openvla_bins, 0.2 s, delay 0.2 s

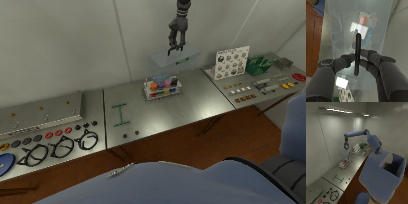R 160 -384 759, 0 57 82, -53 -69 49, 7, tips 0 -14 176, 15 15 178, -15 16 178. Base. Head -2 54. Camera 884, 0 -58 -81

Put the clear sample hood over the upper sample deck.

98 132 135 127 136 142 0 128 128 128 128 128 128 128 128 128 128 128 128 128 128
